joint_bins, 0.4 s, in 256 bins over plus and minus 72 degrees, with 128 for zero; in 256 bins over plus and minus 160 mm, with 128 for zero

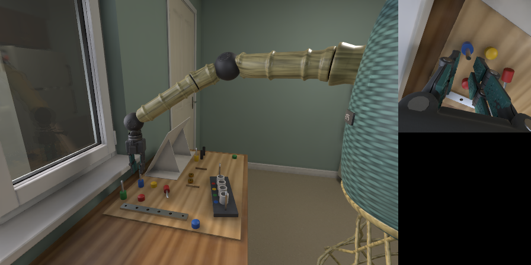R joints 94 13 44 55 -57 -57 -83, 955 -133 122, 0 0 -100, -92 -40 0, 26. Torso joints 822. Base. Camera 332 539 563, 39 -88 -28, -91 -41 1

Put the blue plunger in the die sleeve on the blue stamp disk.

123 127 128 124 127 130 127 59 128 128 128 128
